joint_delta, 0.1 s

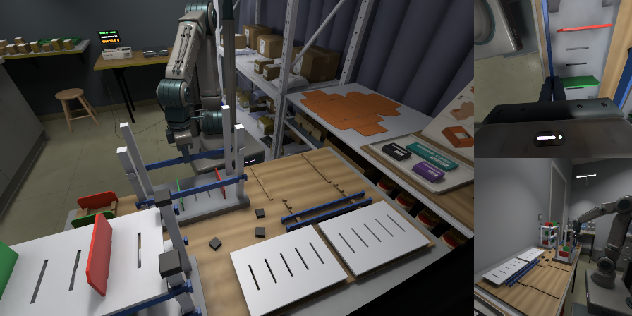R joints 21 -10 -15 128 -3 61 -118, 299 -185 966, 0 -1 -100, 99 -10 0, 5. Torso joints 391. Base. Camera 881 -272 1420, -70 33 -63, 44 90 -1

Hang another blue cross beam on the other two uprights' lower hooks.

R500504499506501491499495
